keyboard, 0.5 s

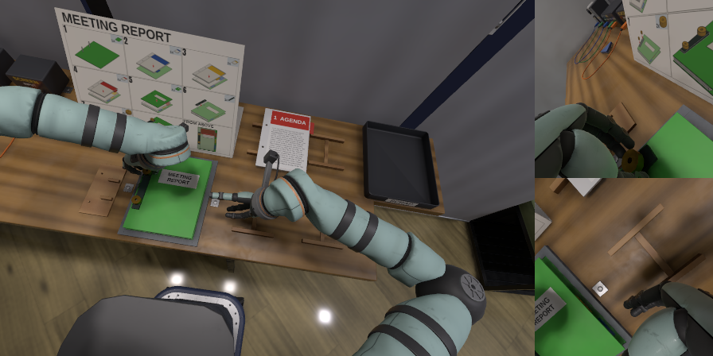R -34 562 190, -93 34 12, 34 94 -4, 81, tips 13 -10 103, 18 89 104, 3 90 105. L -236 634 298, 0 100 1, 99 0 -12, 26, tips 13 -20 104, 18 -59 106, 4 -59 106. Base. Camera 679, 11 90 42, 99 -12 0

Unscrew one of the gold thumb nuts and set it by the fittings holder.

L> d1 e57
